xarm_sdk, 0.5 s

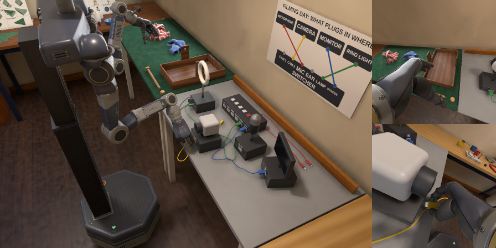R 419 -245 43, 25 -2 -97, -9 -100 0, 13, tips 11 33 123, 25 58 124, 11 63 125, -10 43 56, -22 42 51. L 441 331 361, 24 -35 -91, -82 -57 0, 96, tips 15 12 123, 21 -106 124, 4 -106 125, -13 -107 122, -28 -104 102. Base. Camera 23 -1111 1011, 30 68 -67, 91 -41 -1
right.set_servo_cartesian([419.1, -245.4, 43.1, -179.9, -14.3, -4.9])
right.set_gripper_position(113)
right.move_thumb(10.7, 32.8, 123.4)
right.move_index(24.6, 58.5, 124.1)
right.move_middle(10.7, 62.8, 124.8)
right.move_ring(-10.3, 42.9, 55.8)
right.move_little(-21.9, 41.6, 51.2)
left.set_servo_cartesian([441.3, 331.1, 360.8, -179.8, -25.0, -55.2])
left.set_gripper_position(850)
left.move_thumb(15.0, 12.0, 123.1)
left.move_index(21.1, -105.7, 124.2)
left.move_middle(4.0, -106.2, 125.3)
left.move_ring(-12.5, -106.9, 121.5)
left.move_little(-28.1, -104.4, 102.2)
base.move(0.0, 0.0, 0.0)

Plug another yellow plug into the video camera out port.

right.set_servo_cartesian([419.0, -245.4, 43.2, -179.9, -14.4, -5.0])
right.set_gripper_position(5)
right.move_thumb(23.3, 69.8, 104.5)
right.move_index(20.2, 41.9, 116.4)
right.move_middle(5.5, 42.4, 113.6)
right.move_ring(-10.6, 42.4, 56.0)
right.move_little(-21.2, 40.7, 52.1)
left.set_servo_cartesian([441.2, 331.1, 360.8, -179.8, -25.0, -55.3])
